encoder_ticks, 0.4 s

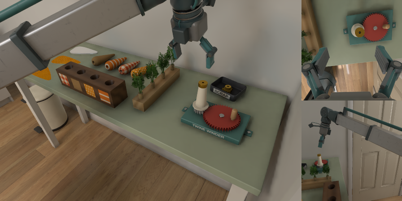R joints 46 108 200 200 10 -95 143, 685 -596 219, 28 -4 -96, -13 -99 0, 88. Torso joints 479. Base. Camera 208 -781 492, 63 45 -63, 53 -84 -7
2569,3279,200,200,2164,969,3679,88,479,0,0,2048

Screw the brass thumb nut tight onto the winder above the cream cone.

2595,3303,172,172,2263,1057,3665,96,479,0,0,2048
